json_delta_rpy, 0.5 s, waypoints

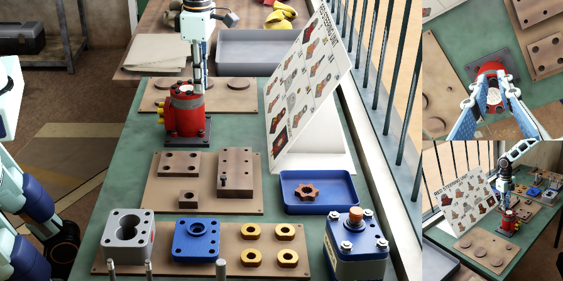R 514 28 969, 0 1 -100, -40 -92 -1, 19. Base. Camera 314 -1095 1527, 16 83 -53, 98 -21 -2

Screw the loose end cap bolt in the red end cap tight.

{"arm": {"position": {"x": -0.8, "y": 6.5, "z": -0.1}, "rotation": {"roll": -0.1, "pitch": 0.1, "yaw": 68.3}, "grip": 0.13}, "base": {"forward": -0.1, "left": 0.1, "turn_left": 0.0}}
